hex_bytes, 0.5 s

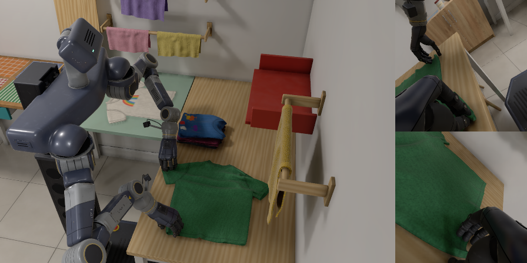R -110 1164 826, 1 100 0, 99 -1 -12, 36, tips 15 21 125, 21 73 125, 4 72 125, -12 73 122, -28 75 109. L -145 1157 1128, -1 100 -8, 9 8 99, 0, tips 14 -39 125, 22 -48 125, 6 -49 125, -13 -47 122, -28 -49 109. Base. Camera 1982, 0 64 77, 100 0 0

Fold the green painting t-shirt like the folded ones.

7FF7FE82F8008008009F1800800800800800800800800800800800800800800800800800800800800800FFF800800800800800800800800800800800800800800800800800800
